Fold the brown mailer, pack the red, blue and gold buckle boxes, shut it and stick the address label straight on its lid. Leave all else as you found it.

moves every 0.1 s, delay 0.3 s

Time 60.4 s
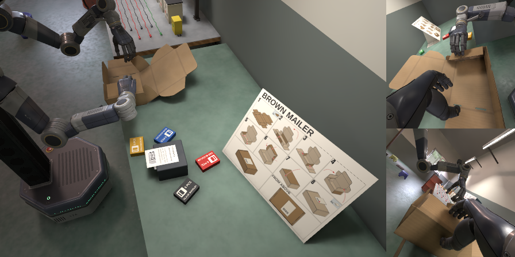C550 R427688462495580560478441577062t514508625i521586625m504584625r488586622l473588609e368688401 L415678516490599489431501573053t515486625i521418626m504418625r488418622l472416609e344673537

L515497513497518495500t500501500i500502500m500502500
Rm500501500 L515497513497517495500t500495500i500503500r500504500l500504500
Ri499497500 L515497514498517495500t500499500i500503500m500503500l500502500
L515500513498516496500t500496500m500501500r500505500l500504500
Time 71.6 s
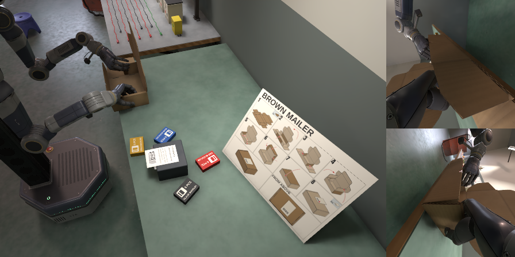C550 R430700458561574528472487595016t514533623i521564625m504564625r488562622l472562610e344697402 L414697517581554523473500596000t515459624i522448626m505447625r487447621l472451609e301698516

Rt507525490i499485495m500492497
Rt507526489m500491496r501494498
Rt507527488i499484494
R499498500 Li496528485r501505498
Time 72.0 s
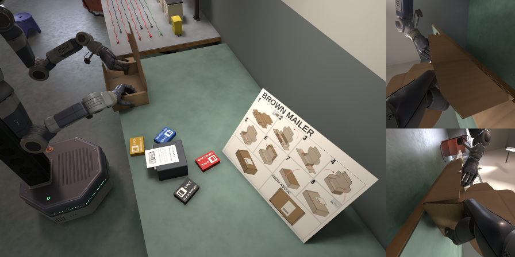C550 R430700458562574528472487595015t514533623i521564625m504563625r487562622l472562610e344697402 L414697517581554523473500596000t515459624i522448626m505447625r487447621l472451609e301698516

Rt507528488i499483494m500490496r500493497
Rt508529487i499483493
hold
Rt508531486i499482493 Lt507459475i496529484
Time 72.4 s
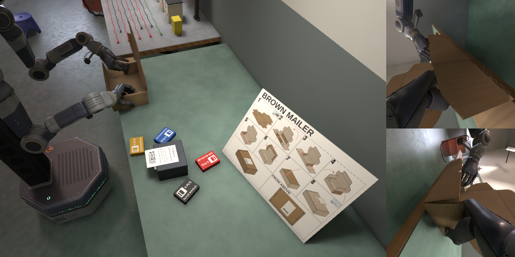C550 R430699458562574528472487595014t514534623i521563625m504563625r488562622l472562610e344697402 L414697517581554523473500596000t515459624i521448626m505447625r487447621l472451609e301698516

R499499499502500501500t509532485i499482493m501490495
R500499499505500502500
R500499499508501502500t509533483i498480492m501489495r501492497
R500498499509501502500m500488495l501498499
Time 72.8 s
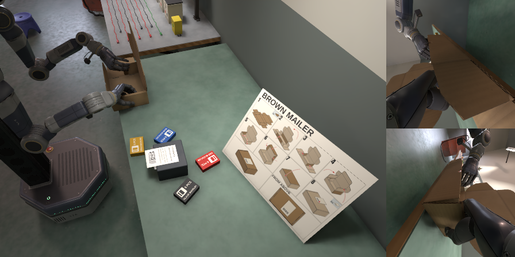C550 R430699458561574529471486595013t514535623i522563625m504563625r487562622l472562610e344697402 L414697517581554523473500596000t515459624i522448626m505447625r487447621l472451609e301698516

R500498499508501502500t510534482m500488494l501497499
Rt511535481l501495499
R499498499
hold
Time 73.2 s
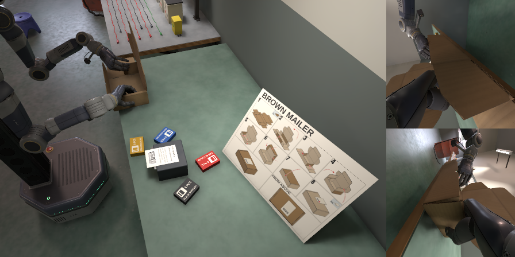C550 R430699458559572536472476593013t513535622i520562625m504563625r487564622l472564610e343697402 L414697517581554523473500596000t515459624i522448626m505447625r487448621l472451609e301698516

L499501500
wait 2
Rt508523491i500488496m500492497r501493498l500496499
Rt501504499i500498499m500499499r500499500l500499500
Rt500499500i500501500m500501500r500501500l500501500
